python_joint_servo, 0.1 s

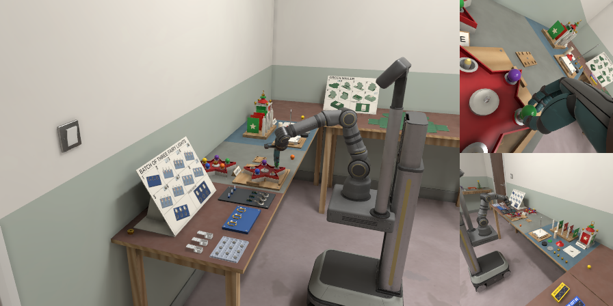R joints 0 13 27 98 -43 80 110, 463 61 858, 0 0 -100, 31 -95 0, 16, tips 13 26 104, 20 55 106, 5 54 104. Torso joints 351. Base. Camera 26 1868 1640, 34 -87 -37, -93 -36 -1
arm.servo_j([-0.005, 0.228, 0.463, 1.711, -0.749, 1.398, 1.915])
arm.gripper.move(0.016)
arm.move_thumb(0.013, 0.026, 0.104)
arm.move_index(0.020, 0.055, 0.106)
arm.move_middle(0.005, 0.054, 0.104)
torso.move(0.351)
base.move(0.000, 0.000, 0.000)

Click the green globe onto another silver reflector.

arm.servo_j([-0.006, 0.234, 0.461, 1.725, -0.753, 1.383, 1.927])
arm.gripper.move(0.001)
arm.move_thumb(0.014, 0.042, 0.098)
arm.move_index(0.018, 0.043, 0.102)
arm.move_middle(0.005, 0.048, 0.102)
